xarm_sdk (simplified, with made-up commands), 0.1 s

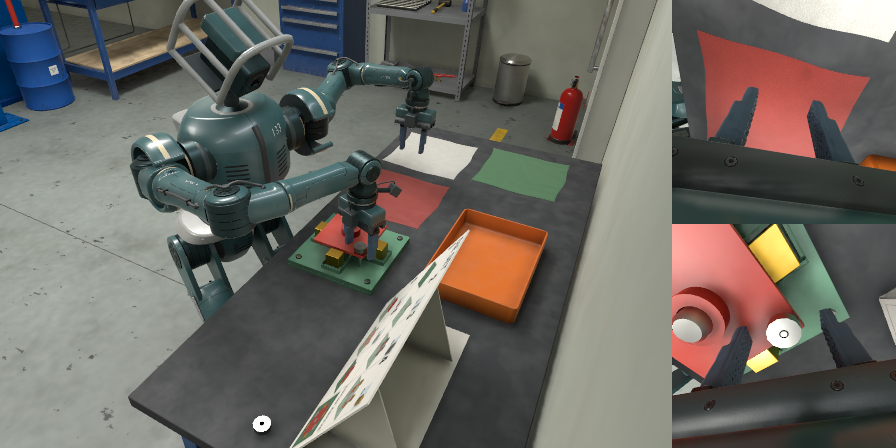R 404 82 82, 1 -2 -100, 100 -3 1, 68. L 182 506 112, 3 -7 -100, 94 34 0, 50. Base. Camera 1071 -571 819, -61 53 -58, 66 75 -1
right.set_servo_cartesian([403.8, 81.5, 82.4, 179.4, 1.3, 88.4])
right.set_gripper_position(528)
left.set_servo_cartesian([181.9, 505.9, 111.9, 179.9, 4.6, 109.7])
left.set_gripper_position(387)
base.move(0.0, 0.0, 0.0)

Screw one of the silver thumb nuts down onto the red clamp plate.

right.set_servo_cartesian([403.8, 81.6, 82.4, 179.4, 1.3, 91.4])
left.set_servo_cartesian([181.7, 505.6, 111.7, 179.9, 4.6, 109.7])
